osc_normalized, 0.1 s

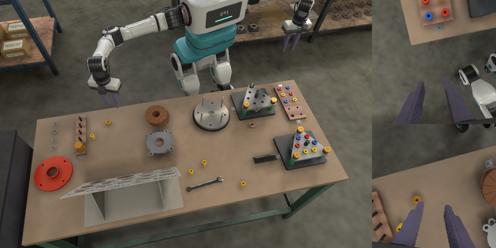R 284 -673 149, 0 1 -100, 63 78 1, 40. L 360 300 163, 0 0 -100, -33 -95 0, 37. Base. Camera 1119 -705 1157, -48 24 -84, 45 89 0

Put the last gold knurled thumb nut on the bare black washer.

[-0.018, -0.084, -0.083, 0.000, 0.000, 0.000, 0.38, 0.000, 0.000, 0.000, 0.000, 0.000, 0.000, 0.42, 0.000, 0.000, 0.000]
